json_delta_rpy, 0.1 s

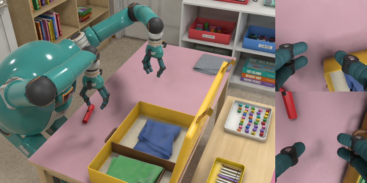R 350 -57 149, 1 0 -100, 99 17 1, 46, tips 0 -32 146, 12 31 147, -12 31 147. L 503 229 179, -1 0 -100, 94 -34 -1, 39, tips 0 28 146, 12 -28 147, -12 -27 146. Base. Camera 972 -975 978, -34 74 -58, 91 41 -1

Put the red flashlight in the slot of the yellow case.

{"right": {"position": {"x": -14.9, "y": 9.0, "z": -6.2}, "rotation": {"roll": -0.1, "pitch": -0.1, "yaw": 0.6}, "grip": 0.36}, "left": {"grip": 0.30}}
